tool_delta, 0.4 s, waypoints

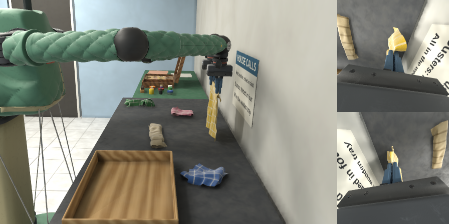R 238 313 1374, 0 100 0, -100 0 0, 2. L 237 314 1572, 1 100 1, 100 -1 1, 2. Base. Camera 1431, 1 29 96, 100 -2 0

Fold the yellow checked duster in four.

R500516514500500500498 L500484514500500500503 B500500500
